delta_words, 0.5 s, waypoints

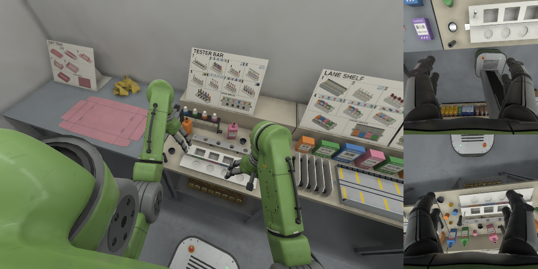R 167 589 240, 0 100 0, -92 0 40, 126, tips 18 -74 147, 18 74 147, -18 74 147, -18 -74 147. L -126 589 413, 0 100 0, 92 0 -40, 126, tips 18 74 147, 18 -74 147, -18 -74 147, -18 74 147. Base. Camera 848, 0 80 60, 100 0 0

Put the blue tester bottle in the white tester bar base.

R left 1 tipaway 0 L left 1 tipaway 0 B589590544
